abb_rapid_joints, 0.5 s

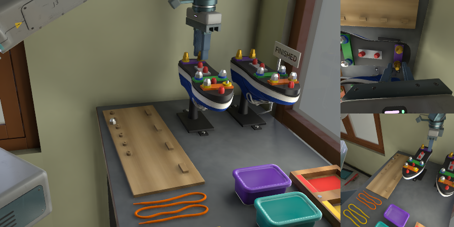R joints 22 60 36 50 -32 77 -144, 740 -94 954, 1 -1 -100, 51 86 0, 27. Torso joints 511. Base. Camera -107 -527 1229, 76 47 -44, 54 -84 3
MoveAbsJ [21.8,60.2,35.8,50.1,-31.8,76.6,-143.6], vmax, fine, tool0;
g_MoveTo 27.4;
Set_torso [511.1];
Set_base [0.0,0.0,0.0];

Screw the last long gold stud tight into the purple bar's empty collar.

MoveAbsJ [21.4,60.1,34.9,49.9,-31.1,76.5,-139.6], vmax, fine, tool0;
g_MoveTo 0.4;
